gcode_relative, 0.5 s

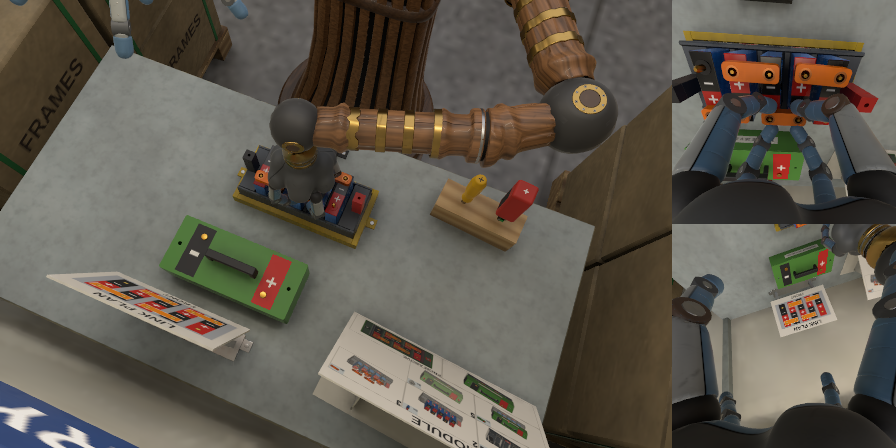R 593 -147 1329, 53 10 -84, 72 47 51, 195, tips 0 -110 179, 146 0 158, 0 109 179, -146 0 157. L 616 104 949, 0 0 -100, -74 67 0, 33, tips 0 26 179, 28 1 179, 0 -26 179, -28 -1 178. Base. Camera 941 303 1897, -29 -12 -95, -38 92 0

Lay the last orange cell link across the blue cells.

T2 G91 G1 X0.0 Y0.0 Z0.0 A0.0 B0.0 C0.0 S49.4
T2 M100 (thumb) 0.0 8.1 0.1
T2 M100 (index) 7.3 0.1 0.1
T2 M100 (middle) -0.5 -7.7 0.1
T2 M100 (ring) -7.7 0.2 0.1
